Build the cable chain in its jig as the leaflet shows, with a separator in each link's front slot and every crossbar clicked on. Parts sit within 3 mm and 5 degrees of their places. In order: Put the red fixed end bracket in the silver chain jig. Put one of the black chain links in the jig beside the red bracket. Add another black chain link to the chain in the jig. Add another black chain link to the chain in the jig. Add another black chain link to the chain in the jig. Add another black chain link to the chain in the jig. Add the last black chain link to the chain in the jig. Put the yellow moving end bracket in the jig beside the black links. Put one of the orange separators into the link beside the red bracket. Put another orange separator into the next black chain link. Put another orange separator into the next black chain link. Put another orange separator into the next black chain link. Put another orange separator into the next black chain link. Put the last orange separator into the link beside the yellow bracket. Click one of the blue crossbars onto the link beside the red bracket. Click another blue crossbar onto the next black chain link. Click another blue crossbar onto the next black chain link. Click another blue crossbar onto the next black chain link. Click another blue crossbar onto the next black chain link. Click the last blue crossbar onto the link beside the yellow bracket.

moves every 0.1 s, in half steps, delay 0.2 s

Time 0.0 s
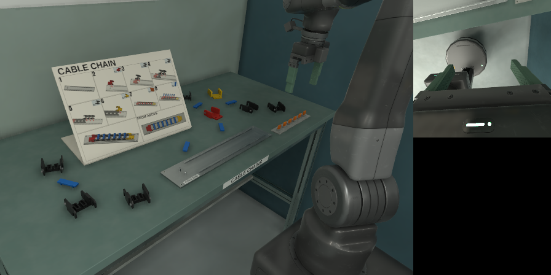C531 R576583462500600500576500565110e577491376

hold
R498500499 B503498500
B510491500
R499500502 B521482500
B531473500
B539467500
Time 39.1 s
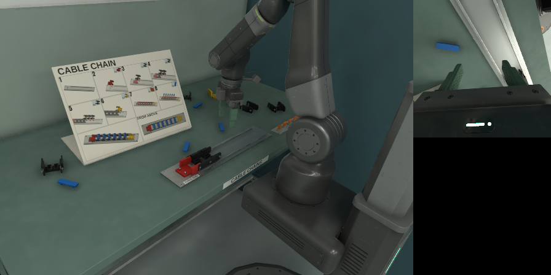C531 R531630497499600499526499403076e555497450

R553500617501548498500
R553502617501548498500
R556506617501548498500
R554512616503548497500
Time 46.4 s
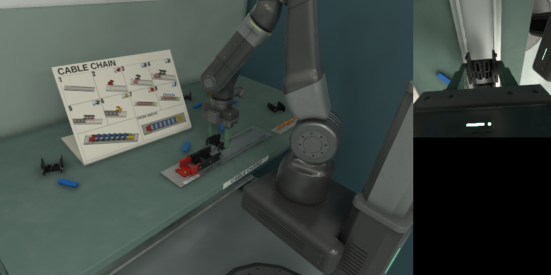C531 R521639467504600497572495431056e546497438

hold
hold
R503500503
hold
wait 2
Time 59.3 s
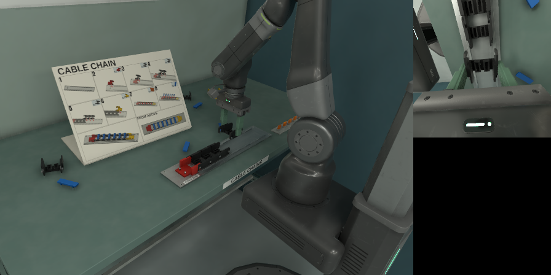C531 R530634476504600497429505570056e553495441

R500516500
R502510501500500500500
hold
hold
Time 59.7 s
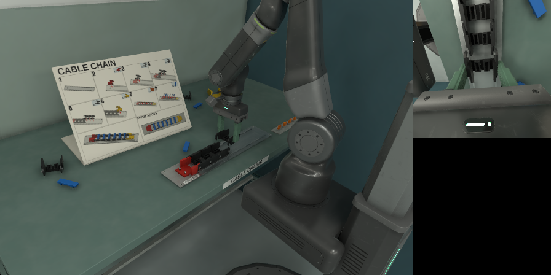C531 R529638476504600496428505569056e549497443

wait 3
R502500501
hold
hold
R501500498
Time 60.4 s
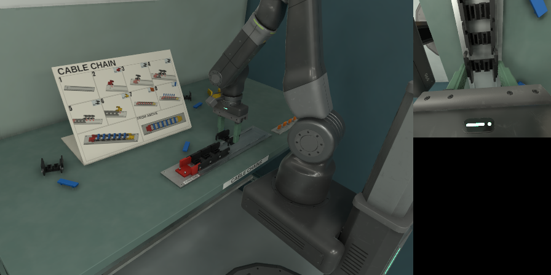C531 R530638476504600496428505569056e549497443

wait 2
R500504500
R500508500
R501508498
R505504497
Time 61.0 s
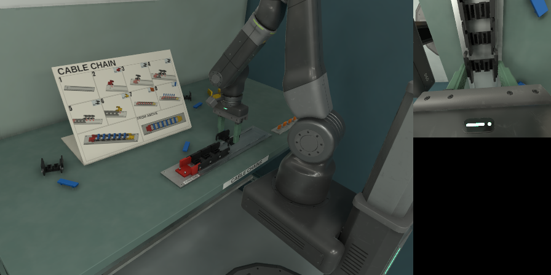C531 R530639476504600496428505569056e548497444

R505504497
R503504497
R501506498
R500508500
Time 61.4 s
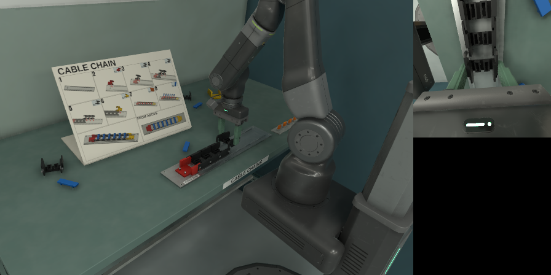C531 R530641476504600496428505569056e547498445

R500510500
R500510500
R501510498
R503512500
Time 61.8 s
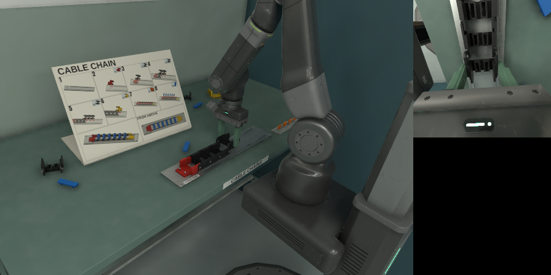C531 R530643476504600496428505569056e544499446

R500510500
R500506500
R500504500
R499502502
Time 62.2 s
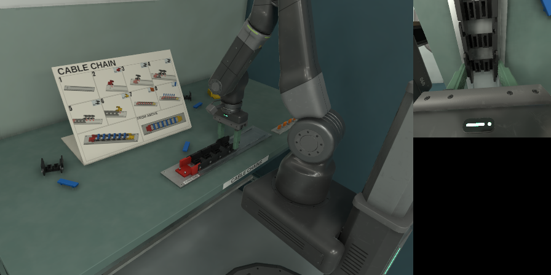C531 R530645476504600496428505569056e542500448

R499502502502500501500
R500502500503500503500
R500506500505500504500
R501508498506500505500
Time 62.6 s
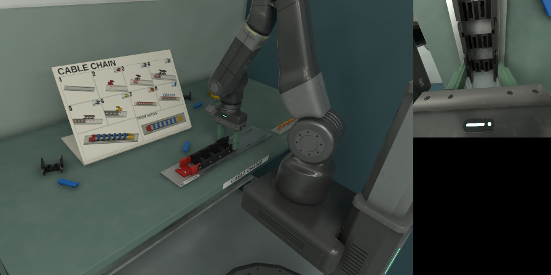C531 R530646476503600497428505569056e542500448

R503506500
R503502500502500504500
R501502498
hold
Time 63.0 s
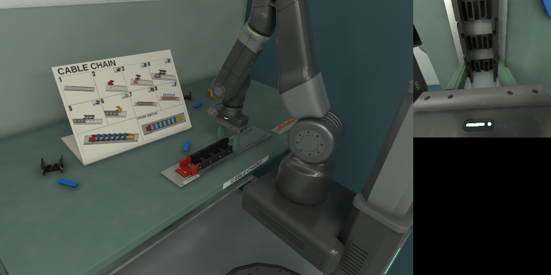C531 R530647476500600500428500569056e541501448

hold
R500500500
hold
hold
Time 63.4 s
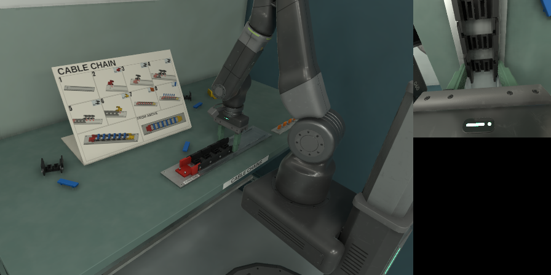C531 R530647476500600500428500569056e541501448

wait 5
R500500500500500500520
hold
hold
hold
hold
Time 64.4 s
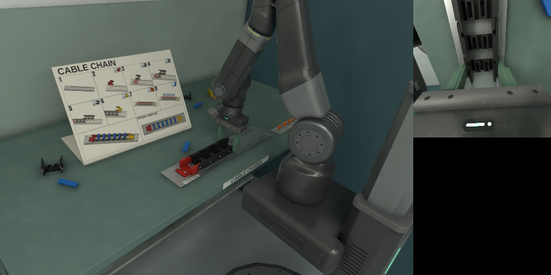C531 R530647476500600500428500569070e541501448

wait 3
R503492497
R504480498
R500462503500502500500
R497448510500508500500
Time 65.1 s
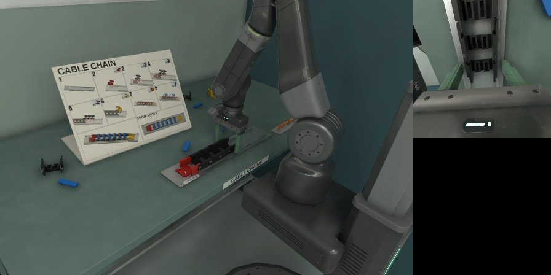C531 R530646476500600500428500569076e543499447

R488444529500518500500
R480448551500532500500
R469460578500548500500
R459474599500560500500
